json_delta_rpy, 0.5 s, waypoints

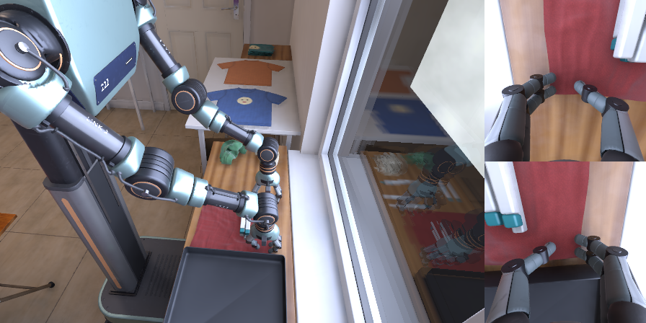R 513 -105 18, 5 12 -99, 100 -2 5, 28, tips 0 -23 145, 12 22 147, -12 22 147. L 520 98 18, 5 -12 -99, -100 2 -6, 27, tips 0 23 145, 12 -22 146, -12 -22 147. Base. Camera 472 -617 846, -5 75 -66, 100 8 1

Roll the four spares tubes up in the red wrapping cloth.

{"right": {"position": {"x": -4.8, "y": -0.6, "z": -1.2}, "rotation": {"roll": 0.0, "pitch": -0.2, "yaw": 0.0}, "grip": 0.09, "thumb": {"thumb_x": 0.0, "thumb_y": 8.1, "thumb_z": 0.0}, "index": {"index_x": 0.0, "index_y": -9.0, "index_z": 0.1}, "middle": {"middle_x": 0.0, "middle_y": -9.1, "middle_z": 0.0}}, "left": {"position": {"x": -5.0, "y": 0.8, "z": -2.7}, "rotation": {"roll": 0.0, "pitch": -0.1, "yaw": 0.0}, "grip": 0.09, "thumb": {"thumb_x": 0.0, "thumb_y": -7.2, "thumb_z": 0.7}, "index": {"index_x": 0.0, "index_y": 9.0, "index_z": 0.0}, "middle": {"middle_x": 0.0, "middle_y": 10.5, "middle_z": 0.1}}, "base": {"forward": 0.1, "left": 0.0, "turn_left": 0.0}}
